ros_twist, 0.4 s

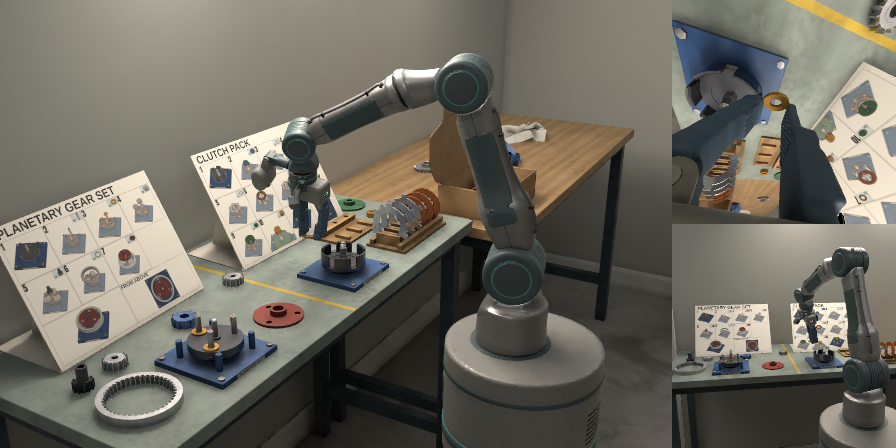R 525 40 107, 13 -24 -96, 99 -2 14, 27. Base. Camera -450 1593 838, 46 -81 -36, -87 -49 -2

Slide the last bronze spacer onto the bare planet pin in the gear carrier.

twist: {linear: {x: -0.014, y: 0.158, z: 0.009}, angular: {x: -0.13, y: -0.02, z: 1.10}}
gripper: {position: 0.023}
cmd_vel: {linear: {x: 0.000, y: 0.000}, angular: {z: 0.000}}
